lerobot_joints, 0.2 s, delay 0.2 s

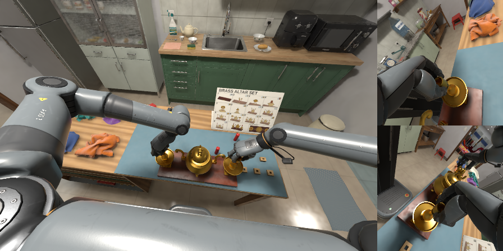R joints 57 89 -84 130 112 -39 -64, 379 -199 208, 0 -1 -100, -11 99 -1, 23, tips 17 27 123, 25 67 124, 6 67 124, -14 42 57. L joints 75 52 -94 119 96 -99 -146, 388 168 208, -1 1 -100, 66 -75 -1, 23, tips 17 -28 123, 25 -68 125, 6 -69 124, -13 -42 57. Torso joints 805. Base. Camera 123 8 772, 60 7 -80, 11 -99 0
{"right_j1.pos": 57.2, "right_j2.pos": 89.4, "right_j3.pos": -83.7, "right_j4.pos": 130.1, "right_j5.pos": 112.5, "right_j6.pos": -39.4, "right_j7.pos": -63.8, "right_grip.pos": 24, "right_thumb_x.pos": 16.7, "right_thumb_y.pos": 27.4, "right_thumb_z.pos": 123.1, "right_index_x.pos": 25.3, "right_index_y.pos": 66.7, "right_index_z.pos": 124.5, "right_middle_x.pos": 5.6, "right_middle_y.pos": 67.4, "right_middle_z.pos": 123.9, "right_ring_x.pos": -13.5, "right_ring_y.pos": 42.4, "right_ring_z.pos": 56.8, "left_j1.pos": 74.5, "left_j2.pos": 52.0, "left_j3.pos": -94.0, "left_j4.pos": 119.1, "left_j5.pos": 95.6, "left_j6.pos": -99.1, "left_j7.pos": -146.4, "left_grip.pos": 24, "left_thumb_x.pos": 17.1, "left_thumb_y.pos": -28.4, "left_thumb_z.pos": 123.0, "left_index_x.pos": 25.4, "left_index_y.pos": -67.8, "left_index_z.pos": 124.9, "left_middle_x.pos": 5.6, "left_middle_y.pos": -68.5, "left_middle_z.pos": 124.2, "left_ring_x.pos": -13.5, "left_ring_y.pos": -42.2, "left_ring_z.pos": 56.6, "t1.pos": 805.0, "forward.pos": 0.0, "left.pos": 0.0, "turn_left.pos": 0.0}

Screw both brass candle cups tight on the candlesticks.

{"right_j1.pos": 55.2, "right_j2.pos": 94.0, "right_j3.pos": -86.8, "right_j4.pos": 135.8, "right_j5.pos": 99.2, "right_j6.pos": -27.5, "right_j7.pos": -43.1, "right_grip.pos": 9, "right_thumb_x.pos": 17.8, "right_thumb_y.pos": 37.4, "right_thumb_z.pos": 120.9, "right_index_x.pos": 24.8, "right_index_y.pos": 60.2, "right_index_z.pos": 122.9, "right_middle_x.pos": 5.6, "right_middle_y.pos": 63.0, "right_middle_z.pos": 122.8, "right_ring_x.pos": -13.3, "right_ring_y.pos": 41.6, "right_ring_z.pos": 57.3, "left_j1.pos": 75.7, "left_j2.pos": 51.3, "left_j3.pos": -97.1, "left_j4.pos": 123.4, "left_j5.pos": 87.5, "left_j6.pos": -101.0, "left_j7.pos": -155.4, "left_grip.pos": 9, "left_thumb_x.pos": 17.6, "left_thumb_y.pos": -37.5, "left_thumb_z.pos": 120.6, "left_index_x.pos": 25.5, "left_index_y.pos": -63.2, "left_index_z.pos": 123.9, "left_middle_x.pos": 5.6, "left_middle_y.pos": -64.4, "left_middle_z.pos": 123.3, "left_ring_x.pos": -13.4, "left_ring_y.pos": -42.2, "left_ring_z.pos": 56.5, "t1.pos": 805.1, "forward.pos": 0.0, "left.pos": 0.0, "turn_left.pos": 0.0}
